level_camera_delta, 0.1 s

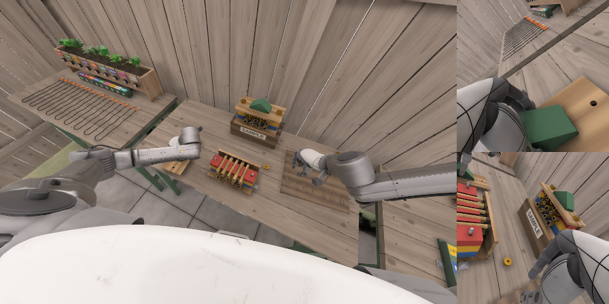R 283 569 290, 0 100 0, -33 0 94, 10, tips 16 32 134, 16 69 136, 7 47 80, -11 44 71. L -267 720 488, -3 100 1, 93 3 -37, 46, tips 13 -18 134, 26 -80 135, 7 -81 135, -11 -44 62. Base. Camera 769, 0 83 56, 100 0 0

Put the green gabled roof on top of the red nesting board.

R500500500500500500501t500500500i500500500m500500500r500500500 L500500500500500500485t501473494i499513497m499514496r499498499 B500500500
